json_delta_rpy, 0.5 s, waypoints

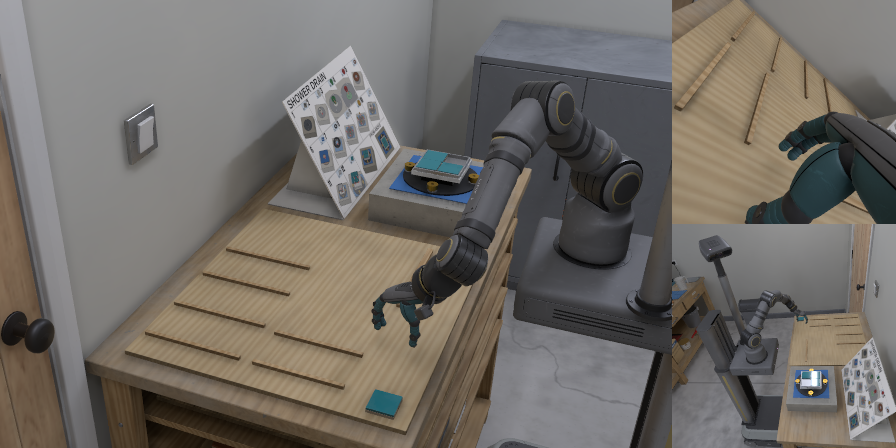R 345 387 74, 1 0 -100, 93 -37 1, 60, tips 12 3 104, 18 76 105, 3 75 105. Base. Camera 54 1493 947, 30 -81 -50, -94 -35 2

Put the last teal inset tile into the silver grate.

{"arm": {"position": {"x": -15.7, "y": 100.9, "z": -20.9}, "rotation": {"roll": -0.2, "pitch": -0.8, "yaw": 19.7}, "grip": 0.75, "thumb": {"thumb_x": 0.1, "thumb_y": -0.8, "thumb_z": 0.0}, "index": {"index_x": -0.1, "index_y": 0.4, "index_z": -0.1}, "middle": {"middle_x": 0.0, "middle_y": 0.2, "middle_z": 0.0}}}
